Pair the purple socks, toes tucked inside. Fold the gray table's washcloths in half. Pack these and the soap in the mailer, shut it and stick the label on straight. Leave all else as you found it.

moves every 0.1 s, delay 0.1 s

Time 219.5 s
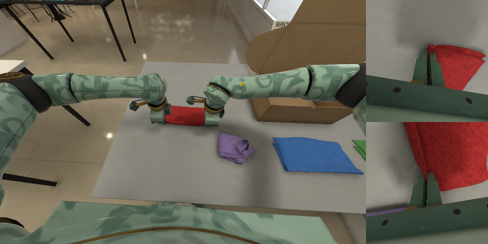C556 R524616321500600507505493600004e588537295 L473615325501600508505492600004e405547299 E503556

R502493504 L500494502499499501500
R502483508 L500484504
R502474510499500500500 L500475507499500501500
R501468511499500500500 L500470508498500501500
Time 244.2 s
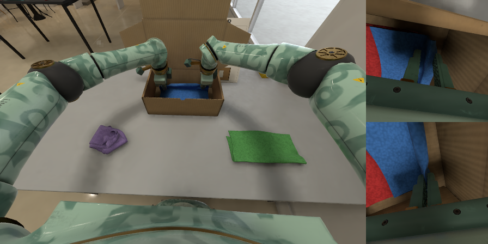C556 R522605372501596530503470595004e565536301 L472606374501595530503470595022e423544305 E503556

R501501504505500499500 L501500503504500499500
R501500505506500499500 L500499504506500500500
R500498506507500500500 L500498505507500500500
R500495505507500500500 L501496505507500500500
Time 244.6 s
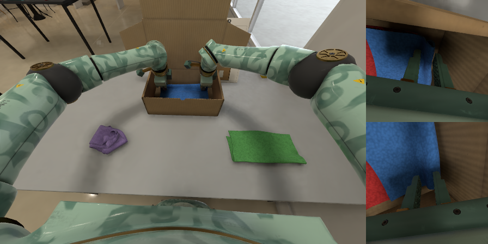C556 R522606374502593536503464593022e566536300 L472606376501593536503464593022e422545304 E503556

R500492504507500500500 L500493504506500500500
R500487502 L500487503504500500500
R500483501 L500483501
R500478499499500500500 L500479499499500500500
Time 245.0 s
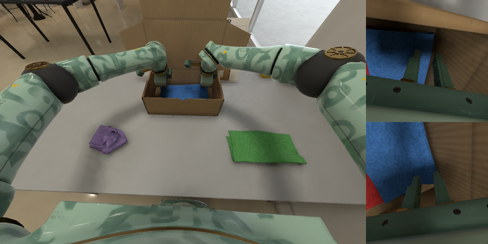C556 R522603376501590544503456590022e569534300 L472603378501590544503456590022e420544304 E503556

R500476496497500500503 L500475497497500500500
R499473490494500500500 L499473491494500500500
R499471483490500500503 L499471483490500500506
R498471475487500501500 L499471474487500501500
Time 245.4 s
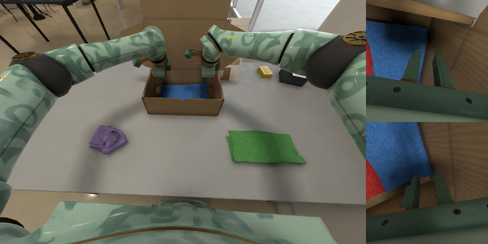C556 R522593375502592540503460592025e569528300 L472593376501592540503460592022e419539305 E503556

R498473467485500501504 L499473468485500501504
R499478462484500500500 L498478463483500501500
R499483461484500500500 L498483460483500501500
R498489463486500501500 L498489463486500501500
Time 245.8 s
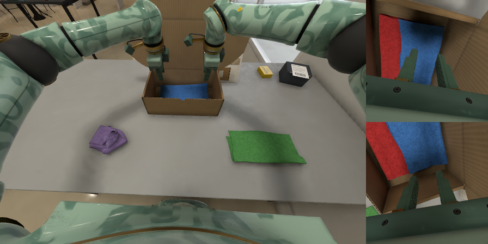C556 R522581362501598520504480598032e571519298 L472581363501598519503481598032e418530304 E503556

R499494469489500501500 L499493470489500501500
R500497482493500500500 L499497482
R500499494497500500503 L500499493
hold
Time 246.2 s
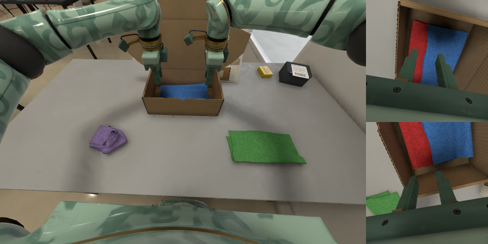C556 R521578349500600505504495600032e574515297 L471578351500600505503495600032e415527304 E503556

L500500499499500500500
hold
hold
B499496500
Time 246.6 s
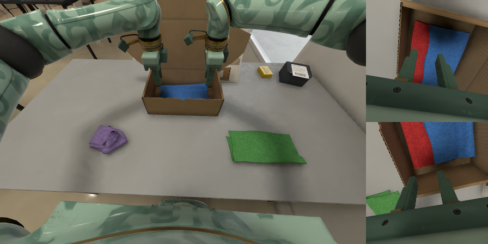C556 R522578349500600504504496600035e574515297 L471578351500600504503496600032e415527303 E503556

B496486501
B492475503
B490467503
B490466503
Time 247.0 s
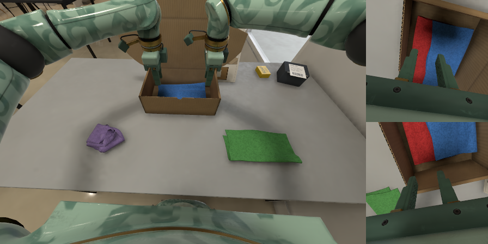C556 R522578349500600503504497600035e574515297 L471578351500600503503497600032e416527303 E503556

B491472503
B495483502
hold
hold
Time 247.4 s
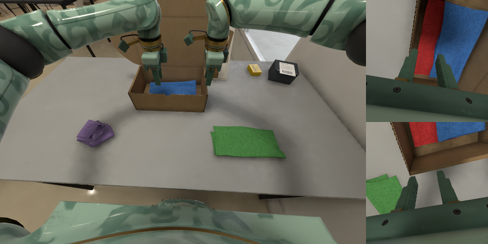C556 R521578349500600504504496600035e573515298 L471578351500600504503496600032e415527304 E503556

hold
hold
hold
hold
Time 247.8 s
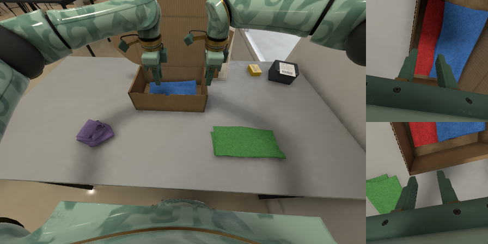C556 R521578349500600504504496600035e574515297 L471578351500600504503496600032e415527304 E503556

hold
R508500491 L508499491500500500503
R518500482 L518500483
R524500477 L524500478500501500500
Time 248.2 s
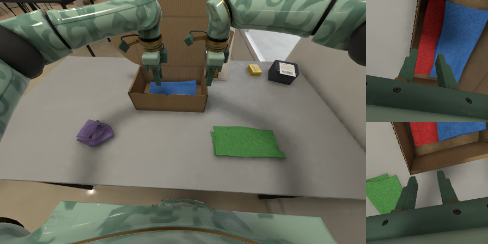C556 R523578347500600504504496600035e576515296 L473578349500600503503497600032e416526303 E503556

R526501474499500500500 L526501475499501500500
R528503471 L528503472
R531504469498501500503 L531504469499501500500
R533505466 L532504467
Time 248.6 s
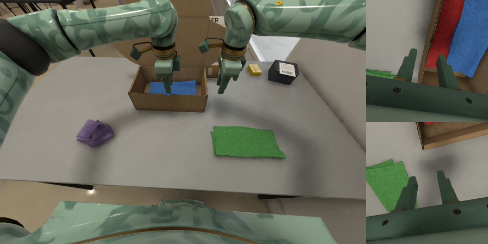C556 R534579337500600504504496600035e591514291 L484579339500600503504497600035e420525304 E503556

R534506464 L533505465499500500503
R535508463500500499500 L533508463500500500500
R535510462501500499500 L533511462
R535513462 L533513462501500499500
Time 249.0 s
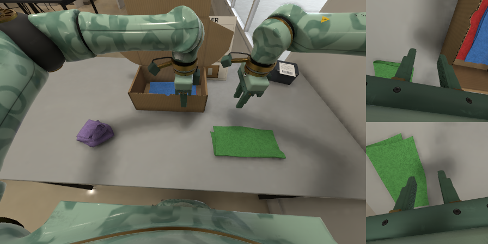C556 R549582321500600503504497600038e608515279 L499582324500600503504497600038e429524306 E503556

R534515462500500500503 L533514462
R533517463500500499500 L532515463501500500500
R531518465501500499500 L530517465
R529519468 L528518467501501499500
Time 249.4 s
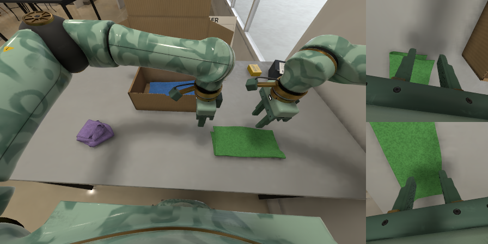C556 R564588305500600505504495600041e623520263 L514588308500600505504495600038e442525306 E503556

R527519470 L526518470
R524520473500501499500 L523519474
R522521477501501499500 L521520477501500500500
R518519481 L518518480
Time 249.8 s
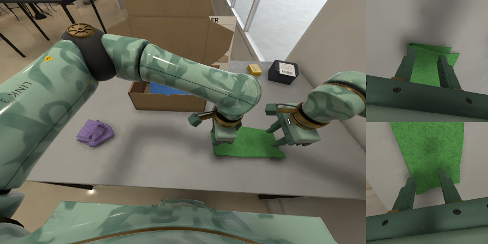C556 R576597292500600506505494600041e632528246 L525597295500600506505494600038e456529304 E503556

R515516484 L514516484
R508509490 L508509491
R502502497
hold
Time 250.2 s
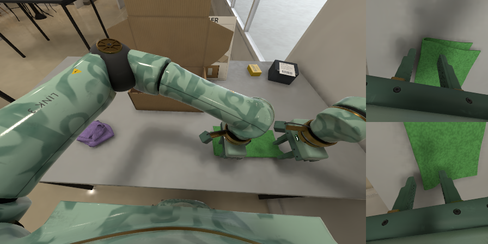C556 R582604285500600507505493600041e635532235 L532604288500600507505493600038e464533302 E503556

hold
hold
hold
R505510498 L504510498
R510520496 L508520497501499499500
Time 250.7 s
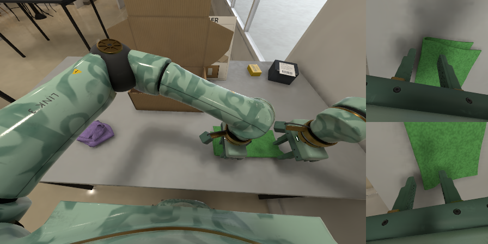C556 R582604285501600507505493600041e635532235 L532604288500600507505493600038e464533302 E503556

R508524496501499500500 L507523498e506520497
R503522498 L503522499
R500513499500500500500 L500514500
hold
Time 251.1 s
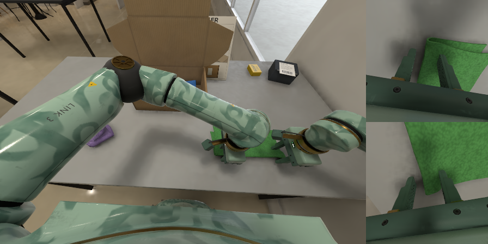C556 R585613284500600507504493600041e635535234 L534613287501600507504493600038e467540301 E503556

hold
hold
R500500500 L499500500
R500504500 L499504500
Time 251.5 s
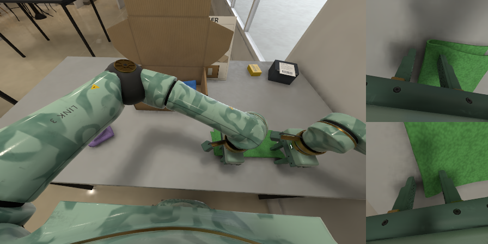C556 R585614284500600507504493600041e635535234 L534614287501600507504493600038e467541300 E503556

R500508500 L500508499
R500507500 L500507500
R500504500 L500505500
hold
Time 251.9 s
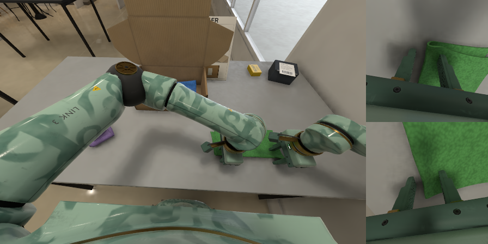C556 R585616284500600508504492600041e635535235 L535616288501600508504492600038e467542301 E503556

L500504499
R500503500 L500503499
R500502500500500500496 L500503500499500500497
hold
R500502501500500500495 L500503500499500500497
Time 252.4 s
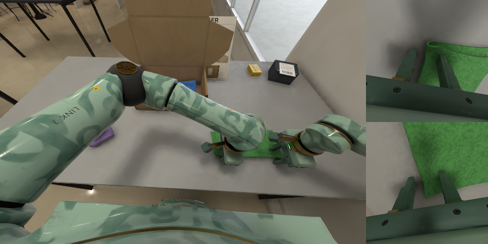C556 R585616284501600507504493600038e635535235 L535616288501600509504491600036e467542300 E503556

R500502502 L500503501
R500503502500500501496 L500503501499500501496
R500503502 L500502502
R500502501499500500496 L500503502499500500497
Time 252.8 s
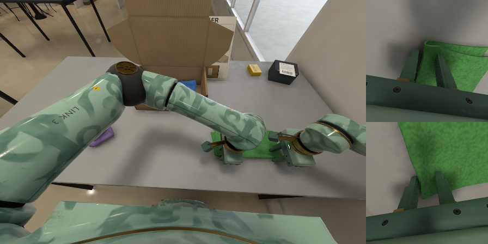C556 R585616285500600508504492600028e635535235 L535616288501600508504492600029e467542300 E503556

R500502502
R500503501499500500496 L499503502499500500496
R501503502 L500503503
R501503501499500500496 L500503502499500500495
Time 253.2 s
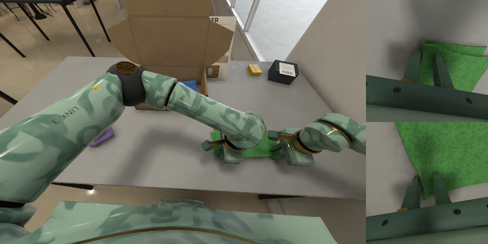C556 R585616286500600508504492600021e635535236 L535616289501600508504492600022e467542301 E503556

R500503502 L500503502
R500502501500500500496 L499503502500500500496
R501503502 L499503503
R501503501499500500497 L499503503500500500495
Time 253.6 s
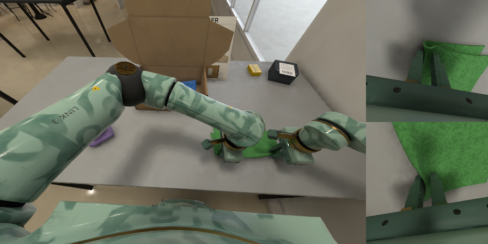C556 R585616287500600508504492600013e635535237 L535616289501600507504493600014e466542301 E503556

R501502502
R501503502499500500497 L500503502500500501497
R501503502 L500503503
R501503502500500500497 L499503503500501500497
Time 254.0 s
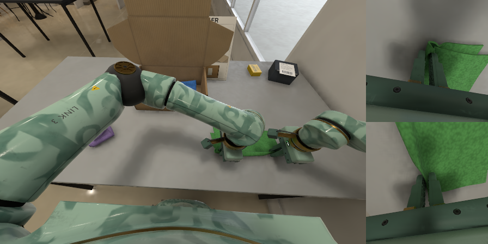C556 R585616287500600507504493600008e635535238 L535615290501600508504492600009e467542301 E503556

L499503503
R501502502 L499505502499500501500
R501503502 L499504502
R501503502 L499504503
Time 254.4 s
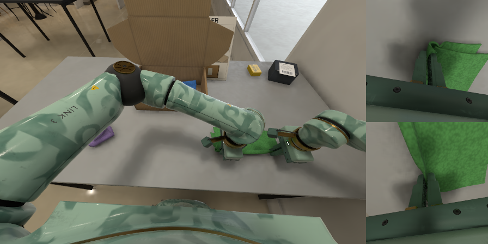C556 R585616288500600508504492600005e634535238 L535615291501600507504493600005e466542301 E503556

R501502502500500500490 L499504502500500500490
R501503501
L499503501
hold
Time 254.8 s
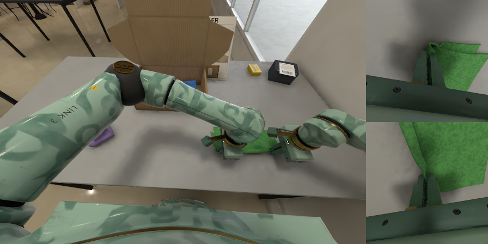C556 R585616288500600508504492600004e634535238 L535615291501600507504493600004e466542301 E503556

hold
hold
R500494503499500499500 L499496503
R500485507498500499500 L499488506499500501500
R500478509 L500481508
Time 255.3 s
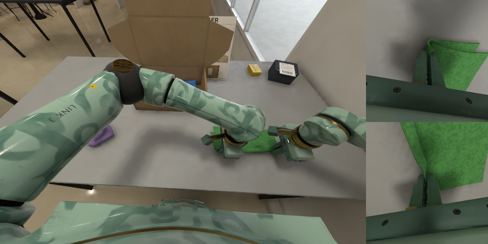C556 R585614289500600507504493600004e634534238 L535613292501600507505493600004e466541301 E503556

R499475509498501500500 L500477509499500501500
R499472510 L500474509
R499470512498500500500 L500472511499500501500
R498468513 L499469513498500501500
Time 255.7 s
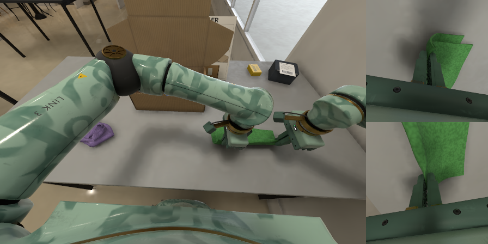C556 R585602294500600505505495600004e634531240 L535602296500600505505495600004e465535302 E503556

R498466514498500500500 L498466514
R497465515498500500500 L497465515499500500500
R495466515498500500500e494482517 L496466515498500500500
R490467514498500500500 L491467514
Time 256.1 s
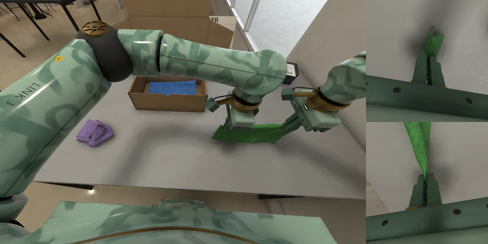C556 R584587300500600502505498600004e632527245 L534587303500600503505497600004e463526302 E503556

R484468514 L483468514499500500500
R475469514499500500500 L475468514
R467469514 L468469513
R462472514499500500500 L463472514499500501500
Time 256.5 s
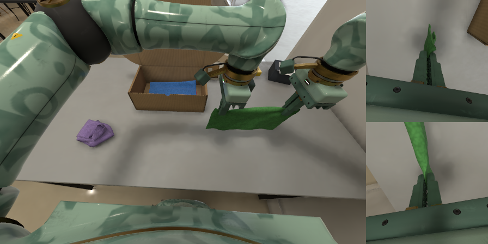C556 R575573307500600500505500600004e627518254 L525573309500600502504498600004e455518303 E503556

R461475514 L461475514
R461478514 L461478515
R461480514 L461480515
R460482515 L460482515
